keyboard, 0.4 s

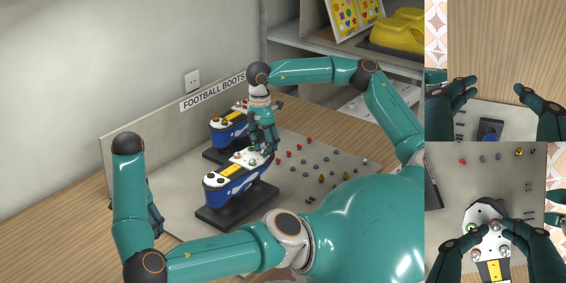R 100 904 1500, 3 100 -3, 65 -4 -76, 21, tips 0 -19 145, 12 18 147, -12 18 147. L -219 899 1137, 1 100 1, -82 0 58, 62, tips 0 40 145, 12 -39 146, -12 -39 147. Base. Camera 1076, -3 50 86, 100 5 0

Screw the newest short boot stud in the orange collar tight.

R> d1 s2 q47
